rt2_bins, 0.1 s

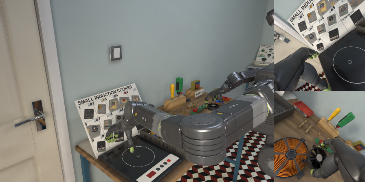R 399 -260 103, 0 0 -100, 100 5 0, 69, tips 15 7 124, 24 90 125, 6 91 125, -10 43 56, -22 42 51. L 453 470 134, 0 0 -100, -100 -1 0, 96, tips 15 12 123, 21 -106 124, 4 -106 125, -13 -107 122, -28 -104 102. Base. Camera -135 940 627, 69 -65 -32, -69 -72 -2

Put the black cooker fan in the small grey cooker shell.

0 135 144 128 128 127 130 112 128 128 128 128 128 128 128 128 128 128 128 128 128 128 128 128 128 128 128 128 128 0 128 128 128 128 128 128 128 128 128 128 128 128 128 128 128 128 128 128
